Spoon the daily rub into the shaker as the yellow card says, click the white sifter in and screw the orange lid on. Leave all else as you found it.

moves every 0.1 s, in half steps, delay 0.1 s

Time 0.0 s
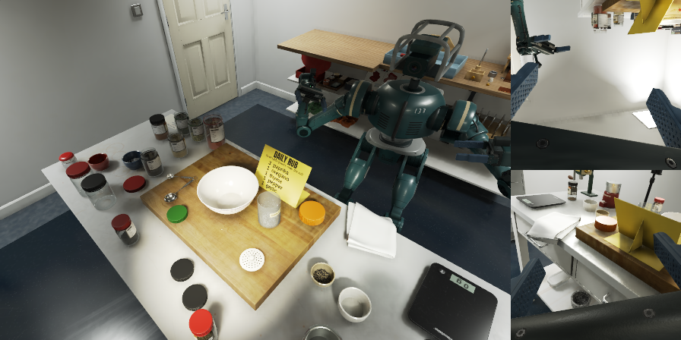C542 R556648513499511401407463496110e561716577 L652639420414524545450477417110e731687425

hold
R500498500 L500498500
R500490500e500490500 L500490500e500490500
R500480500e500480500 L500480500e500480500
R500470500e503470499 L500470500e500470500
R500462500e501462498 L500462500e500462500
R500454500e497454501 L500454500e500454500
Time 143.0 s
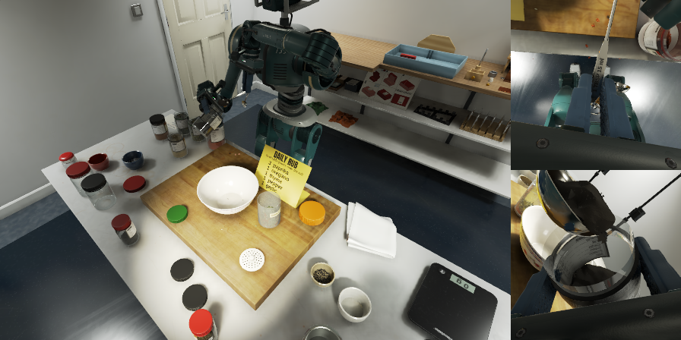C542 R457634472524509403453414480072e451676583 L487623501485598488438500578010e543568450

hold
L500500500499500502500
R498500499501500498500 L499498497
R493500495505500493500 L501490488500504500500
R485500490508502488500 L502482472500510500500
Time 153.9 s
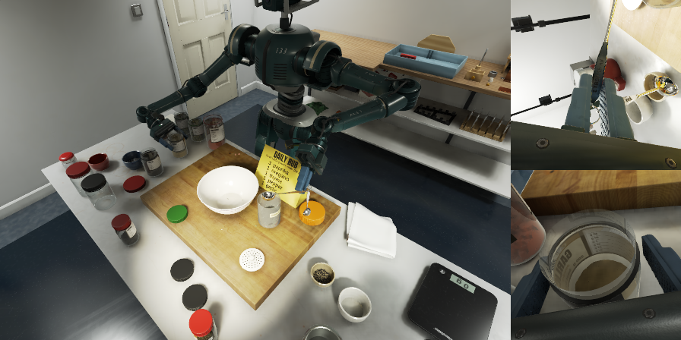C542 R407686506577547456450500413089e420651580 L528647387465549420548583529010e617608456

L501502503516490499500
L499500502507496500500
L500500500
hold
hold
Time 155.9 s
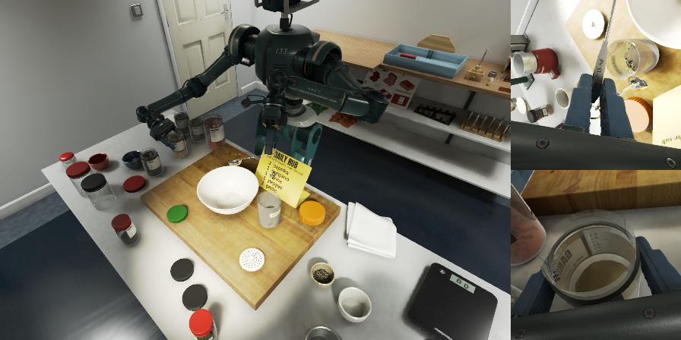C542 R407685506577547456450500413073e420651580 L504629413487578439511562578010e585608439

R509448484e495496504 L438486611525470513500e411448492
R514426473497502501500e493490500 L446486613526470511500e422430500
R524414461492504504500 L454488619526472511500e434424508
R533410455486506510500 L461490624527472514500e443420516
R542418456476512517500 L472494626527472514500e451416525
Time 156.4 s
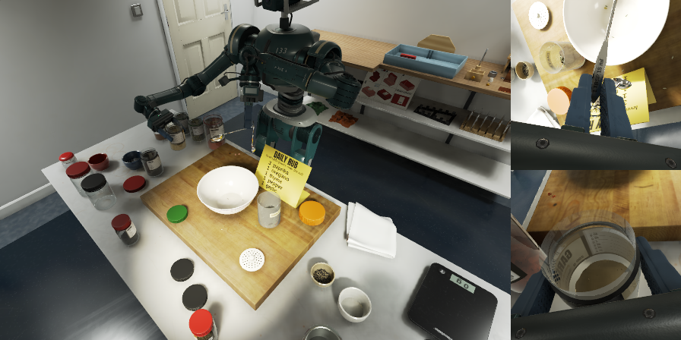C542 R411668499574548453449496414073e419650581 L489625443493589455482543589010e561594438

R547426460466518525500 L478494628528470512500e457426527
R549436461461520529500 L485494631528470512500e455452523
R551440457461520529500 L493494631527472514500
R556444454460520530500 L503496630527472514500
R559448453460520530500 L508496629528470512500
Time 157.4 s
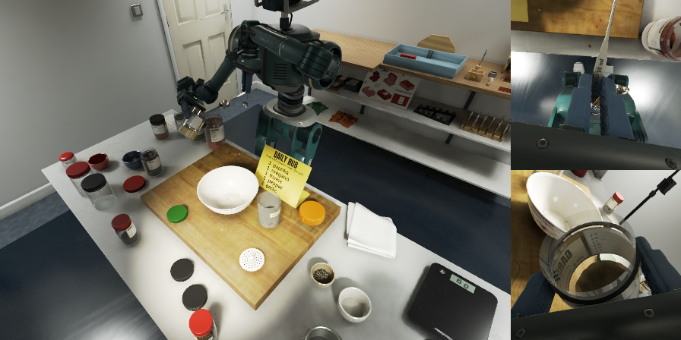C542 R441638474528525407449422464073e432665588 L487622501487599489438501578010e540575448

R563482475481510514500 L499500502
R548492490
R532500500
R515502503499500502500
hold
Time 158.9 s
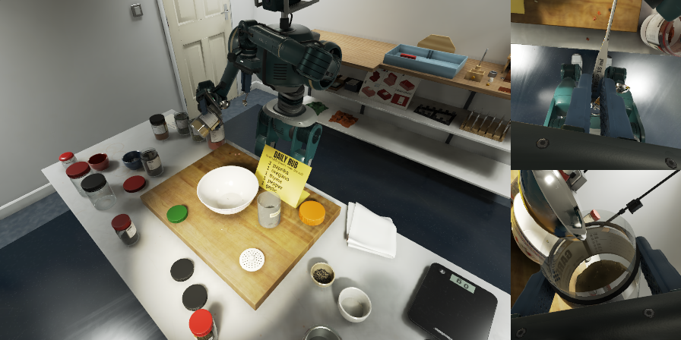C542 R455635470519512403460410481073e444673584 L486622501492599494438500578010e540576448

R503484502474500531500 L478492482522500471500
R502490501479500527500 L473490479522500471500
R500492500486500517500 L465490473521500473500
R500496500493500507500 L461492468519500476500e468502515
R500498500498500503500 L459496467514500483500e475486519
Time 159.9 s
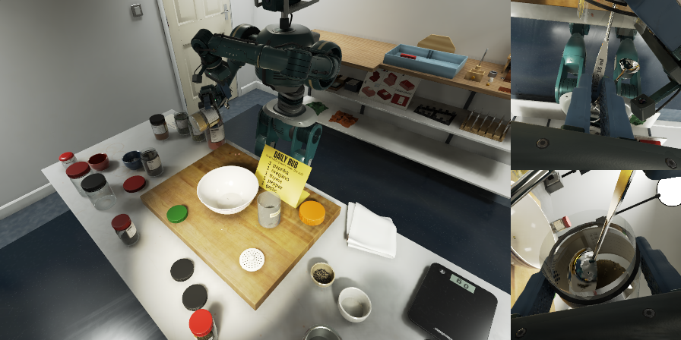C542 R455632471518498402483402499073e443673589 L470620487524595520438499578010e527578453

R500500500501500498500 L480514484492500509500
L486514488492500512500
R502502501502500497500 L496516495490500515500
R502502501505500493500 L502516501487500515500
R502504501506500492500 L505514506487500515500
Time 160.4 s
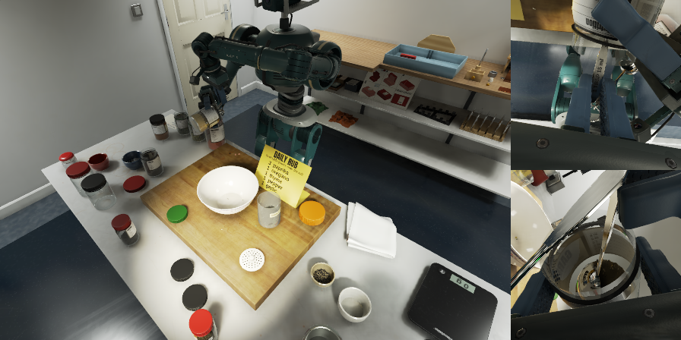C542 R455632471518499402480402497073e443673588 L466625484515598513438500578010e527579453

R502504501510500490500 L509512508491500513500
R503508502513500485500 L513508509
R505510503516500480500 L518504512
R503512502519500476500 L524498519501500498500
R503512502519500476500 L529494525
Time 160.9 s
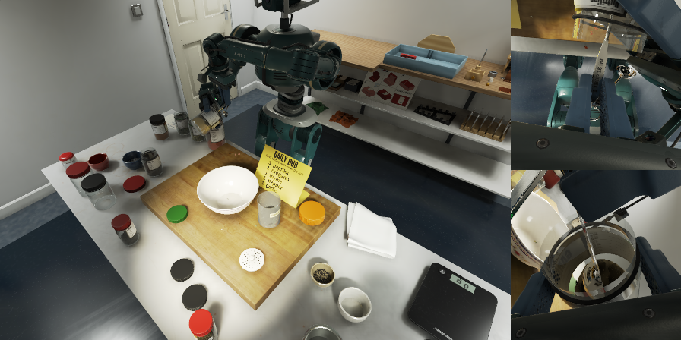C542 R456634471518508402466407486073e445674586 L470627487508599507438499578010e532578450

R503508502514500483500 L539488532500500500500e521482498
R502506501510500490500 L546482536497500505500
R502502501506500495500 L550482540488500514500
R502500501503500495500 L550486540484500520500
L544492535481500524500e530478499
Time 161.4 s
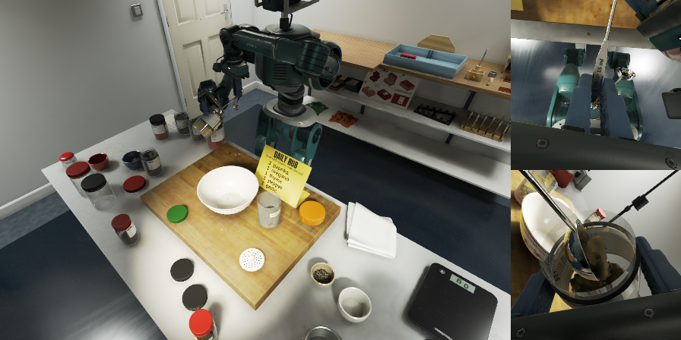C542 R457636472520516403455414477073e446674584 L481623496501600501438500578010e538573450

R500500500 L534496528481500524500
L520500516487500515500
L510500507494500508500
hold
hold
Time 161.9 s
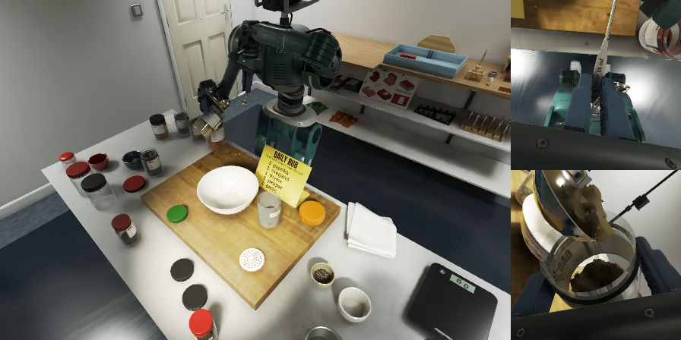C542 R457636472520516403454414477073e447674583 L487623501486599490438499578010e543568450

hold
hold
hold
hold
hold
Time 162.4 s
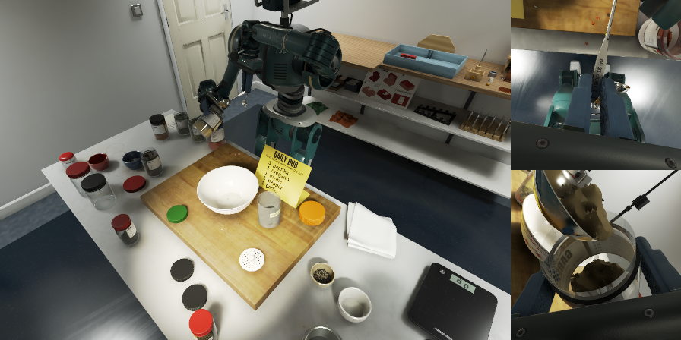C542 R457636472520516403454414477073e447674584 L487623501486599490438499578010e544568450

R500496500495500507500 L497498498503500495500
R498492499488500514500 L493496495508500488500
R497488498481500524500 L490496493515500481500
R495484497476500532500e484494520 L485494490520500475500
R495484497474500531500 L478492482522500471500
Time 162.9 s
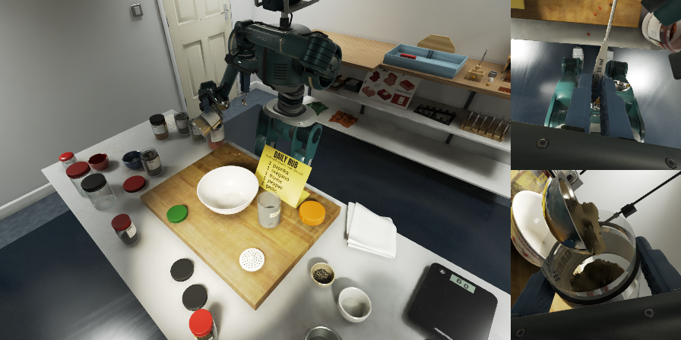C542 R456634471518508402466407486073e446674585 L486622500497600498438499578010e542570450

R495488497477500526500 L471492478522500471500
R497492498486500517500 L466492472521500473500
R498496499494500508500 L461490468518500478500
R500498500498500503500 L459492467514500483500
L460498470511500488500
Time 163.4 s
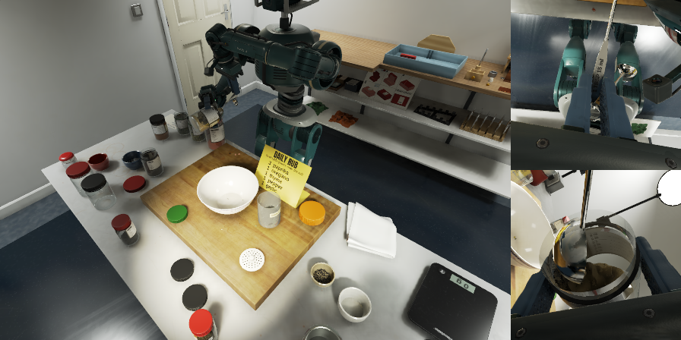C542 R455632471518498402482402499073e443672588 L477619493521596517438500578010e533577450

L463504472
L468508473497500501500
L471512475495500504500
L473514479495500507500
R500498500501500498500 L478514482494500508500
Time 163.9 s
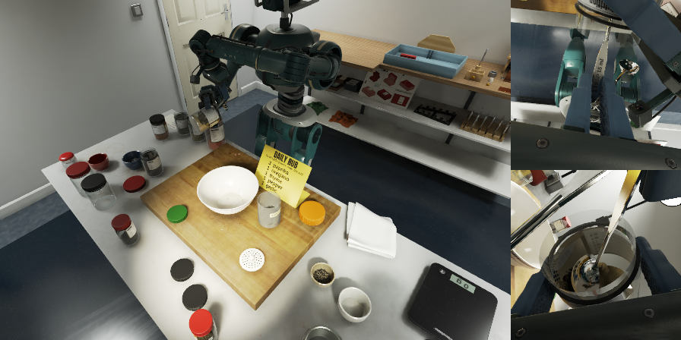C542 R456632471518498402482402499073e443672589 L468621486524595519438500578010e526580453

R500498500 L486514488490500510500e506494499
R502500501502500497500 L495516497488500514500e516490494
R502502501503500495500 L502516501489500516500
R503504502506500492500 L505516503489500516500
R503504502510500490500 L509512508491500513500
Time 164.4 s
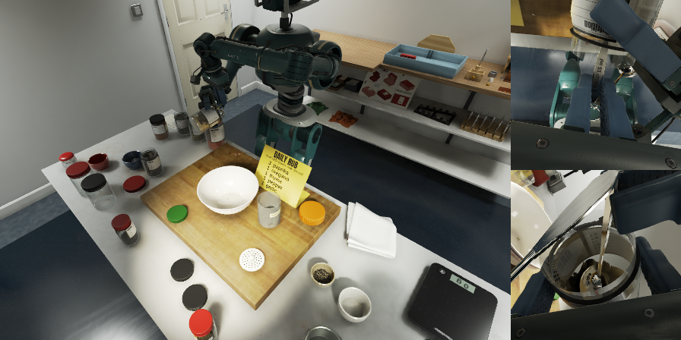C542 R456632471518500402479402496073e443673588 L466625484512599510438500578010e528579452

R502508504513500485500 L515508513
R502510504516500480500 L520504516
R503512502519500476500 L525498520501500498500
R503512502519500476500 L532492524
R503508502515500481500 L541486533
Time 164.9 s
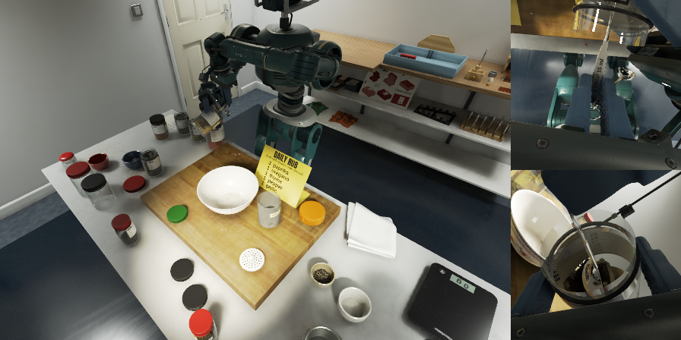C542 R456634471519511402462409483073e446674586 L471627488509599508438499578010e532579450

R502506501510500490500 L547484537495500504500
R502504501505500493500 L549484541488500514500e534468499
R500502500502500497500 L550486540482498522500e539462503
L544492535481500524500e537466503
L533496525482500522500
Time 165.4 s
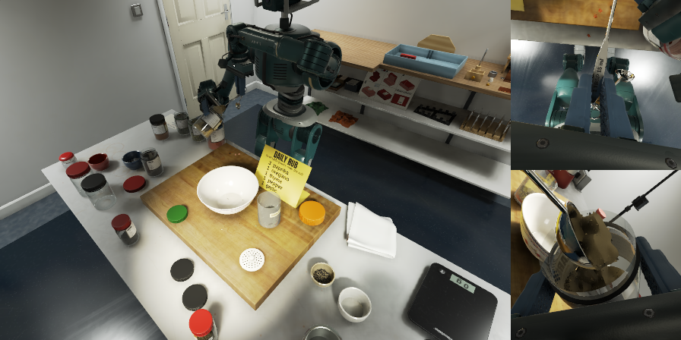C542 R457636472520516403455414477073e447674584 L483623498497600497437500578010e540572449

R500500500 L520498516489500516500
R500500500500500500500 L509498508494500508500
hold
R500500500 L500500500
hold
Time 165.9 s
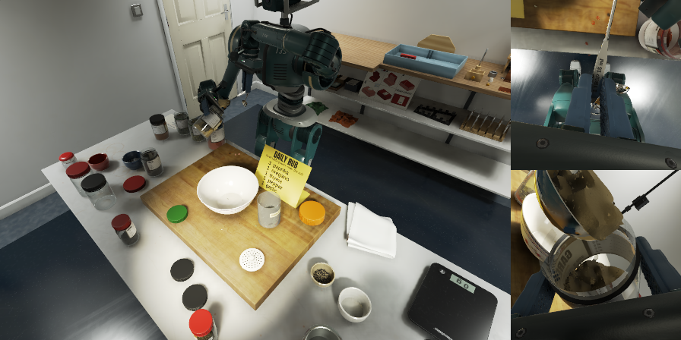C542 R457636472520516403455414477073e446674583 L487622501487599490438500578010e543568450

hold
hold
hold
hold
R500498500498500503500 L498500499501500498500
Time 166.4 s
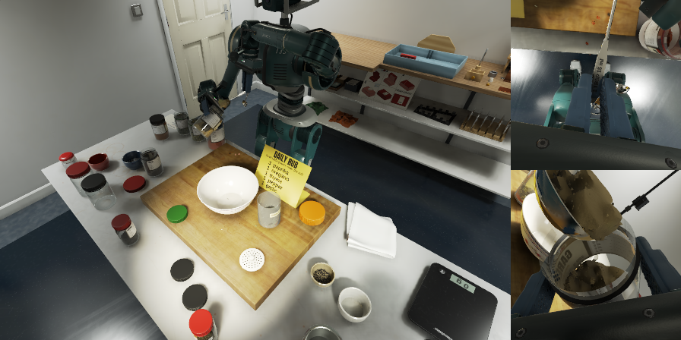C542 R457636472520516403455414477073e446674583 L487622501487599490438500578010e543568450

R500496500495500507500 L495498497505500493500
R498494499490500510500 L490498493508500488500
R497492498488500514500 L486496488513500485500
R497492498487500515500 L480494484514500483500
R497492498486500517500 L473494479515500481500
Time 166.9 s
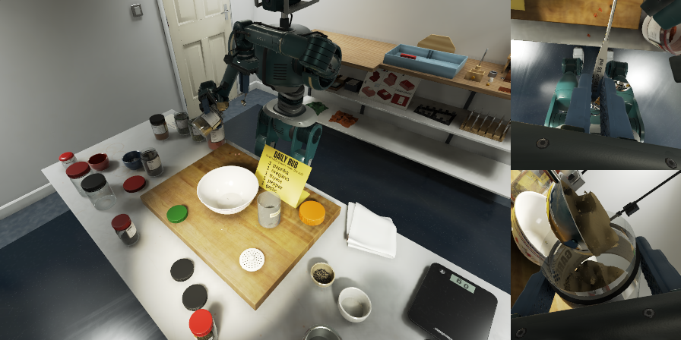C542 R456634471519510402462409483073e446674585 L485622499496600498438500578010e542570450

R497492498487500515500 L468492476516500480500
R498494499489500512500 L467488475518500478500
R498494499493500510500 L469480474520500475500
R498496499494500508500 L474474477521500473500
R498496499495500507500 L481470485520500475500
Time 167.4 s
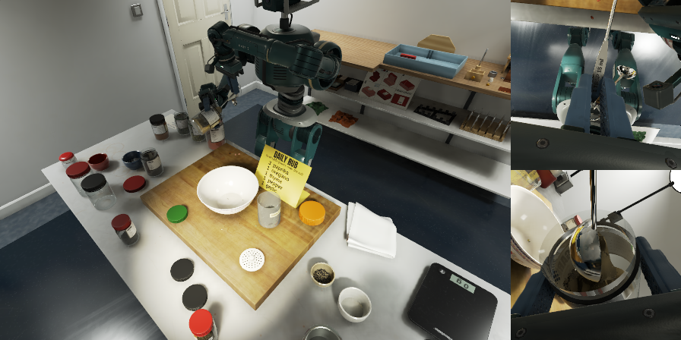C542 R456633471518503402474404492073e445674587 L477618493518597515437500578010e534576451

L487470491516500480500
L495472497512500486500
L503478502506500492500e492490509
L507484507e501488506
L509486508e503490502
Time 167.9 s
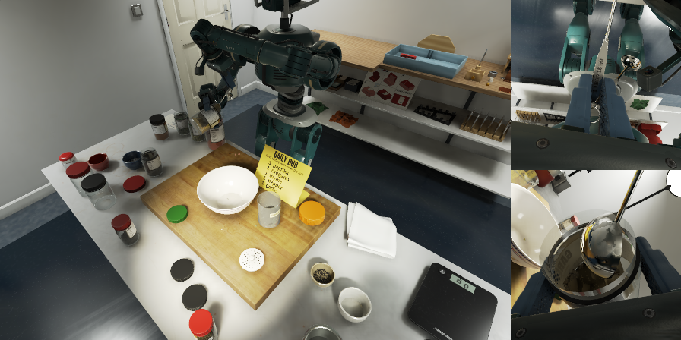C542 R456632471518502402476403493073e445673587 L475611491532591526437500578010e527576454

L510488507e504492501
R500498500499500502500 L510488507501500498500
L510488507
L507486507
L507484507
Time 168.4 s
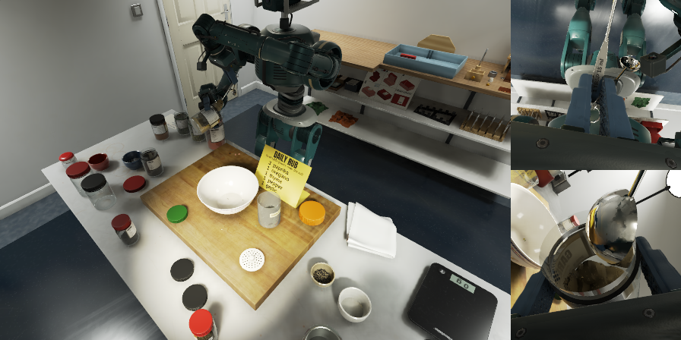C542 R456632471518502402476403493073e444673587 L477608493532591526437500578010e528574454

L508484506
R500500500501500498500 L508488506498500503500
R502502501502500497500 L510494507494500508500
R502502501503500495500 L512506511489500516500
R502504501506500492500 L515518513482500522500
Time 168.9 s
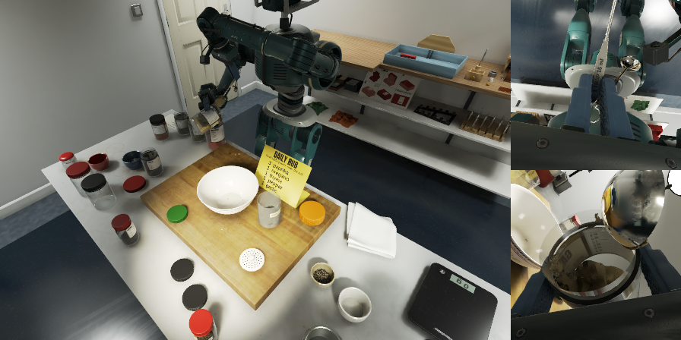C542 R456633471518503402474404492073e445673587 L480605495529593523438500578010e530572454

R502506501508500488500 L517528514478500529500
R503506502512500486500 L517534514477500530500
R503508502513500485500 L520542514476500532500
R503508502513500485500 L519546515477500530500e535486495
R503508502513500485500 L517546514479500527500
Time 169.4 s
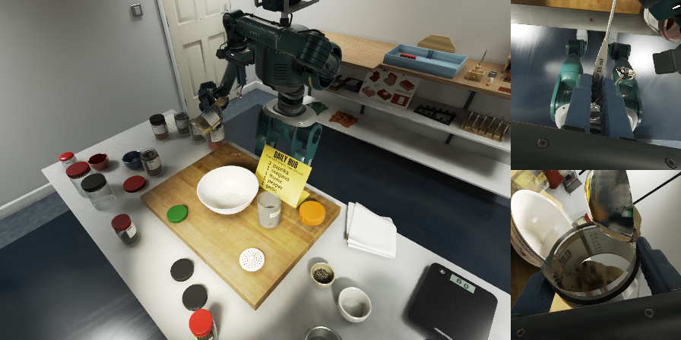C542 R456635471519510402463409483073e446674585 L484615499502600502438500578010e540569451

R501504503511500488500 L514540512482500522500
R502504501507500490500 L510528507487500515500
R502502501505500493500e497496501 L507516505493500510500
L503506502
R500500500
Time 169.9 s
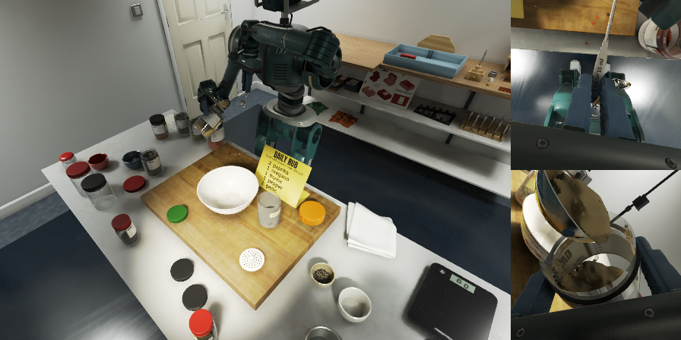C542 R457636472520516403454414476073e447674583 L487622501486599490438499578010e544567451

hold
hold
hold
hold
hold
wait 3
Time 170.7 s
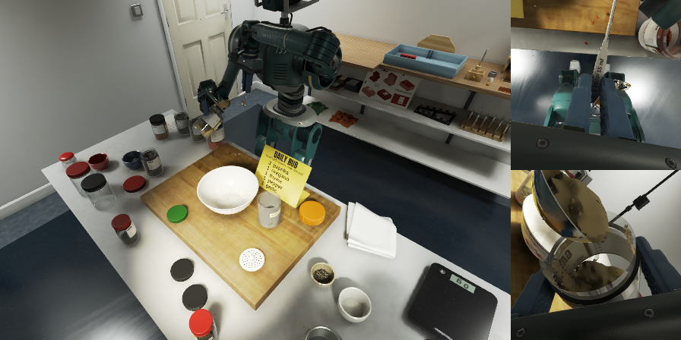C542 R457636472520516403455414476073e446674584 L487623501487599490438499578010e544567451

hold
R493500495503500495500 L501492488498502499500
R485500490508500488500 L503482475498506499500
R471498485516498480500 L505474450500512500500
R457498488524496475500 L508474428499518502500
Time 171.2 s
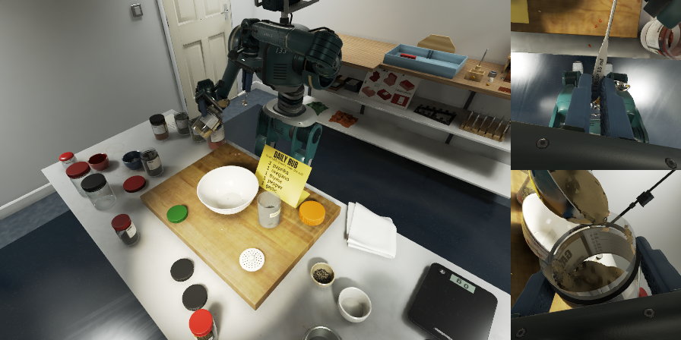C542 R455636470521519404450418473073e445673582 L487620498487599490440500580010e546567450

R441502505530490474500 L512480411499520502500
R427510528533486474500 L514486405498520499500
R419526551534480472500 L515492404498520499500
R419542565535476471500 L520498404498520499500
R422554568536476472500 L524502402497520501500e563530490
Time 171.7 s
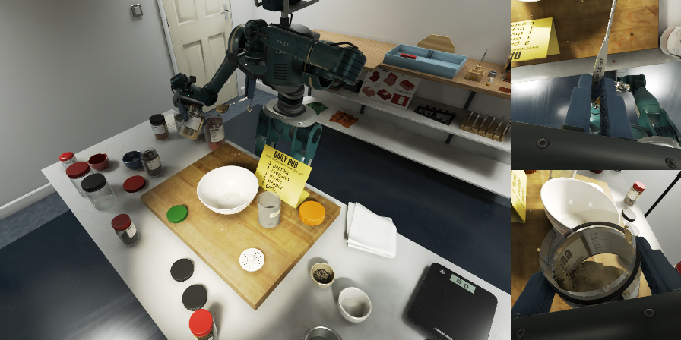C542 R437640477540538417437445445073e433664580 L491616474485599493456500590010e562576443

R427560567536476472500 L526506402497520501500
R433570563536476472500 L527508404498520499500
R433576558535476473500 L529510406498522499500
R438584555533478477500 L530512407498522499500
R444588554529480479500 L533514406499520502500
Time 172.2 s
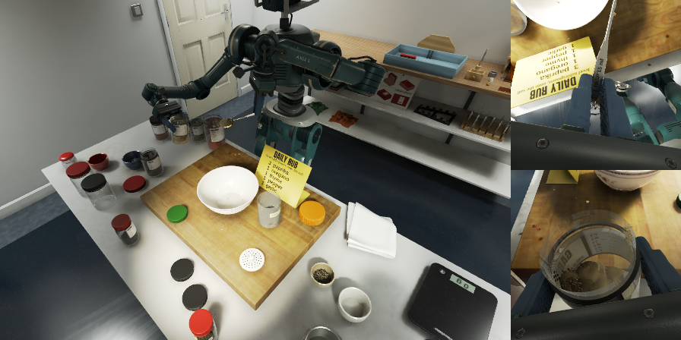C542 R418658494568547443443484419073e423656583 L499618448485599496475500597010e577585440

R456592550519488486500 L536516408499520502500
R466590542512494494500 L538518410498520499500e531514504
R477582533 L538522412498522499500
R485564521503498499500 L540524413497522501500
R492544512 L545530414498522499500
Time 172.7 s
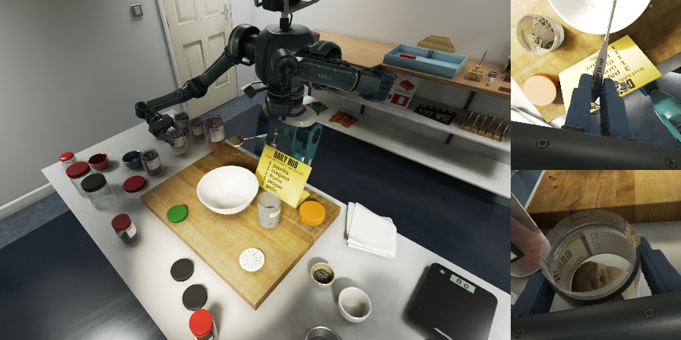C542 R408681505577547456450500414073e421652580 L508624424484599499494500600010e586591441

R498526503 L543532416498520499500
R499514502 L544534419498520499500
L544538421497522501500
R499504502 L545546424497522501500
L543554430498522499500e501512498
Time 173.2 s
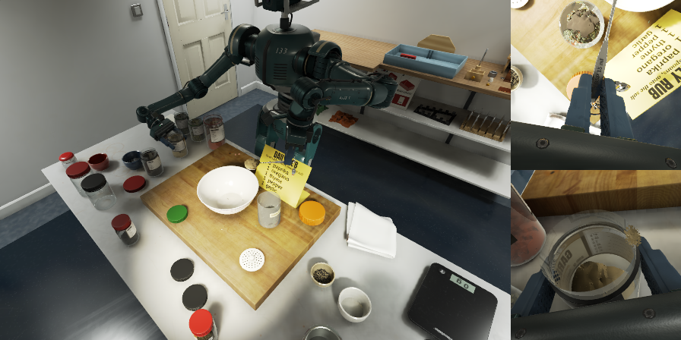C542 R407686506577547456450500413073e422652579 L521633402484599502514500599010e589597441

L539562437497524498500e497512498
L530566446493524500500e498514499
L518560459483522500500
L508544471467520502500
L501524484450518502500
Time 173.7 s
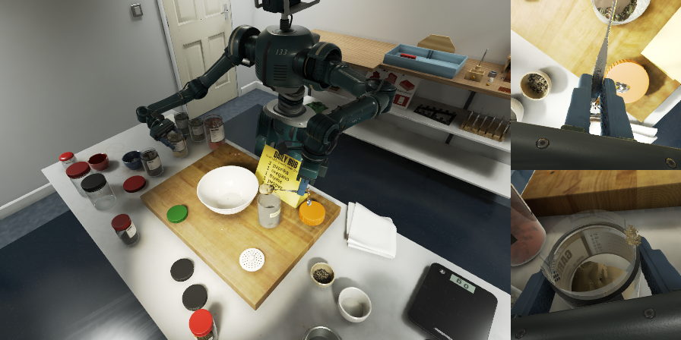C542 R407686506577547456450500413073e421653579 L529649388485599497534508594010e590601441

L497506493436516505500
L496494499431516506500
R500504500 L493492503429518507500
L495494504429518507500
L495496504432518507500
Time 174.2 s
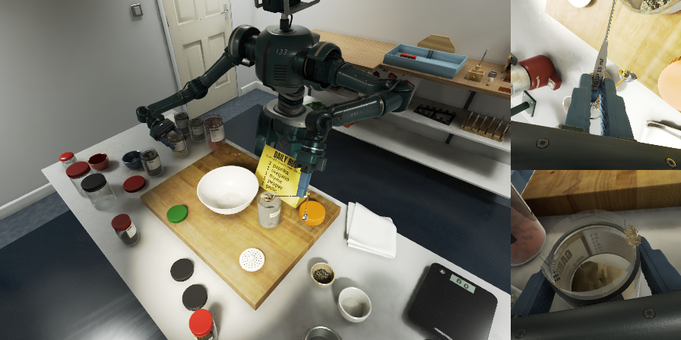C542 R407686506577547456450500413073e421653579 L528651386476580444546560566010e607605449

L493494503439520507500
L494496501444522507500
L494496498448526508500
L493496495454528507500
L493494495457528507500
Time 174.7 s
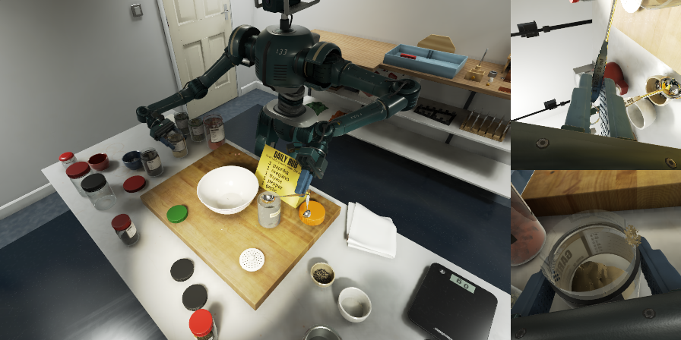C542 R407686506577547456450500413073e421653579 L527649386457540419549586516010e617608457

L495496497458526505500
L494496498459524506500
L494496498461524507500
L494496498461524507500e488500489
L494496498458526508500
